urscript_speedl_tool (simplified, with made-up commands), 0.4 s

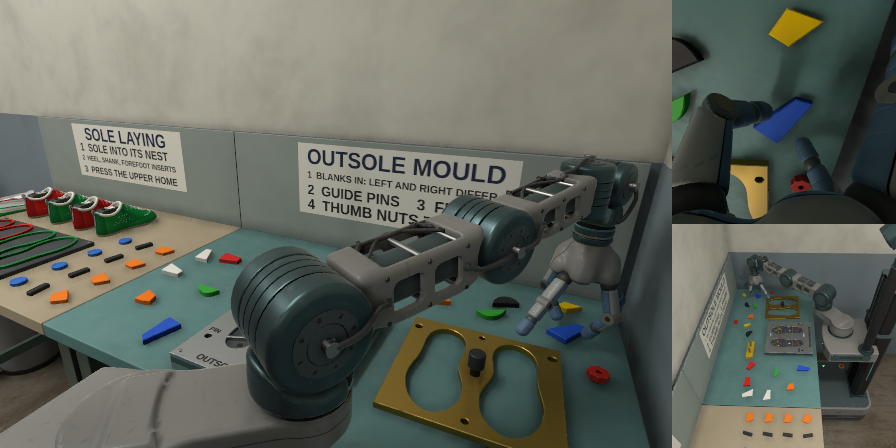R 433 417 636, 0 100 0, 40 0 -92, 42, tips 0 -30 157, 124 0 138, 0 31 157, -124 0 138. Base. Camera 450, 0 34 94, 100 0 0

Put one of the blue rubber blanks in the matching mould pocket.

speedl(in_tool([-0.002, -0.001, 0.014, 0.00, -0.01, 0.01]), a=5)
rq_move(196)
set_thumb([0.000, 0.009, -0.001])
set_index([0.000, 0.000, 0.000])
set_middle([0.000, -0.011, 0.000])
set_ring([0.000, 0.000, 0.000])
set_base([0.000, 0.000, 0.000])
